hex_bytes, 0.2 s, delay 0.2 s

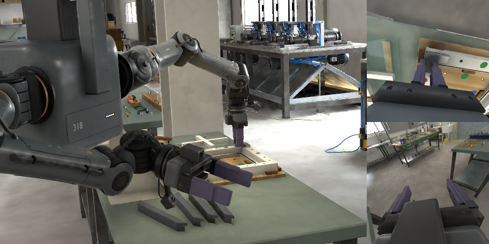R 75 318 948, 86 26 -44, -45 0 -89, 94. L 185 517 2075, 0 100 0, 25 0 -97, 17. Base. Camera 575, -1 20 98, 100 6 0

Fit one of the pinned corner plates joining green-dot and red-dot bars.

8008008008008008000007F780983A800800800FED800800800
